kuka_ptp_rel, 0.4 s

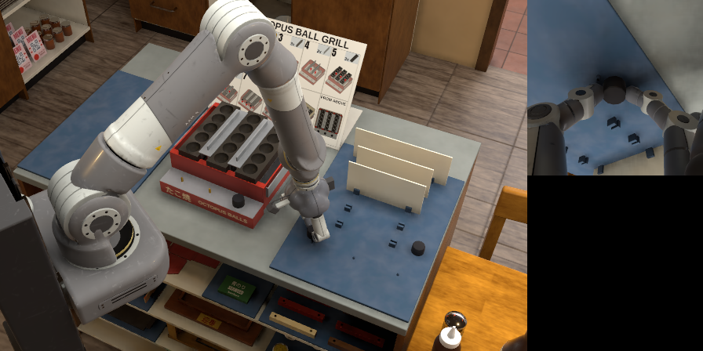R joints 4 46 4 117 -28 12 -58, 559 -12 874, 14 -3 -99, 20 98 0, 23, tips 0 -25 175, 30 111 168, 0 21 177, -30 111 168. Torso joints 884. Base. Camera -112 -831 2146, 38 58 -72, 84 -55 -1

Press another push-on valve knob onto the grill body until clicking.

PTP_REL {A1 2.41, A2 -5.78, A3 3.03, A4 1.85, A5 -0.53, A6 5.04, A7 -2.64}
GRIP(8.8)
SET_index({index_x 0.0, index_y -7.8, index_z 4.4})
SET_ring({ring_x 0.0, ring_y -6.9, ring_z 3.5})
